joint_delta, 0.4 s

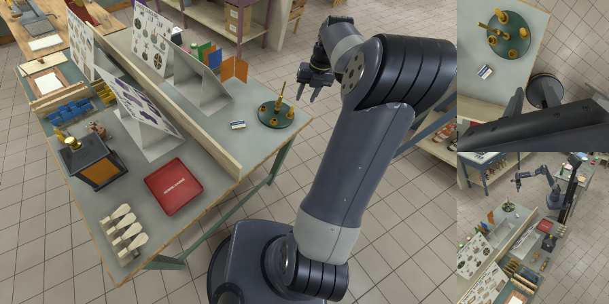R joints 0 40 60 0 80 0, 599 4 1120, 0 1 -100, 1 -100 -1, 40. Torso joints 578. Base. Camera 11 168 1590, 53 11 -84, 21 -98 0

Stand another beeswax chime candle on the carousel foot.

B437541502
